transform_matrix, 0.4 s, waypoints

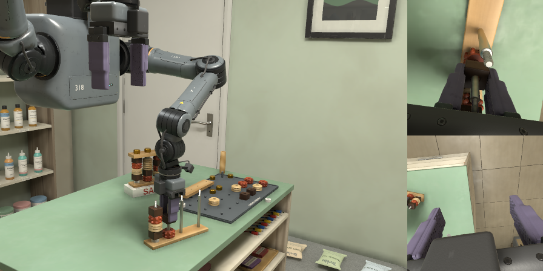R 510 -428 515, 0 0 -100, 0 -100 0, 94. L 369 -8 83, 0 0 -100, 91 -41 0, 30. Base. Camera 926 -977 563, -41 89 -20, 90 43 4
right matrix: 1.000 0.000 -0.001 0.510 0.000 -1.000 0.000 -0.428 -0.001 0.000 -1.000 0.515; gripper: 0.094
left matrix: 0.410 0.912 -0.001 0.369 0.912 -0.410 0.001 -0.008 0.000 -0.001 -1.000 0.083; gripper: 0.030
base: 0.000 0.000 0.000

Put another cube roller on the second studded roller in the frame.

right matrix: 1.000 -0.001 0.000 0.511 -0.001 -1.000 0.000 -0.428 0.000 0.000 -1.000 0.515
left matrix: 0.410 0.912 -0.001 0.369 0.912 -0.410 0.001 -0.008 0.000 -0.001 -1.000 0.070; gripper: 0.045
